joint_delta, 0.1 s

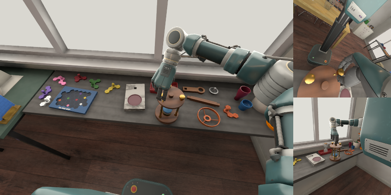R joints 89 23 -92 80 125 -96 -104, 472 -3 224, 0 1 -100, -95 30 0, 19, tips 15 29 124, 24 63 125, 6 63 125, -10 42 56, -22 42 51. Torso joints 703. Base. Camera 128 11 656, 59 11 -80, 18 -98 0

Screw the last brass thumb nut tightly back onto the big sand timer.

R497501499497497500496486t501511497i499493498m499495498r500500500l500500500 B500500500
